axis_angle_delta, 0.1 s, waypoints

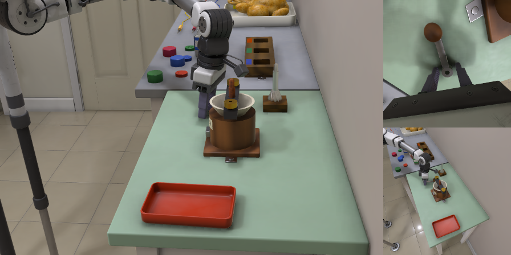R 689 -110 13, -13 6 -99, -41 -91 0, 40. Camera 637 -1213 512, 1 90 -44, 100 -4 -5

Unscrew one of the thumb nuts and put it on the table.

position: 0.0 0.0 2.0
